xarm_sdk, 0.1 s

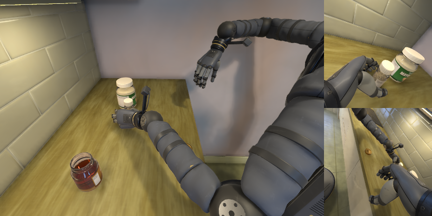R 416 74 152, 0 0 -100, 0 100 0, 66, tips 15 6 124, 21 87 126, 4 87 125, -13 87 122, -27 87 110. L 604 377 42, 63 -57 -52, -67 -74 0, 72, tips 15 -3 124, 21 -90 126, 4 -90 125, -12 -90 122, -27 -90 109. Camera 113 664 450, 58 -58 -57, -70 -71 1
right.set_servo_cartesian([416.1, 73.8, 152.4, 179.8, 0.2, -179.8])
right.set_gripper_position(580)
right.move_thumb(15.0, 6.4, 124.2)
right.move_index(20.5, 86.8, 125.6)
right.move_middle(4.1, 87.0, 125.3)
right.move_ring(-12.6, 87.5, 121.6)
right.move_little(-27.0, 87.0, 109.8)
left.set_servo_cartesian([604.5, 377.3, 41.8, -179.8, -58.7, -42.4])
left.set_gripper_position(633)
left.move_thumb(14.6, -3.2, 124.5)
left.move_index(21.2, -89.6, 125.8)
left.move_middle(3.7, -89.9, 125.3)
left.move_ring(-12.4, -90.3, 122.1)
left.move_little(-26.8, -90.5, 108.7)

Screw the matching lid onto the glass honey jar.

right.set_servo_cartesian([416.1, 73.9, 152.5, 179.9, 0.2, -179.9])
right.move_thumb(15.2, 6.3, 124.2)
right.move_index(20.6, 87.4, 125.3)
right.move_middle(4.1, 86.8, 125.5)
right.move_ring(-12.5, 87.7, 121.5)
right.move_little(-27.2, 89.7, 108.7)
left.set_servo_cartesian([602.7, 378.5, 44.3, -179.8, -58.8, -42.4])
left.set_gripper_position(637)
left.move_thumb(14.6, -3.3, 124.5)
left.move_index(21.1, -89.8, 125.8)
left.move_middle(3.8, -90.4, 125.3)
left.move_ring(-12.8, -90.4, 122.1)
left.move_little(-27.1, -92.5, 108.5)
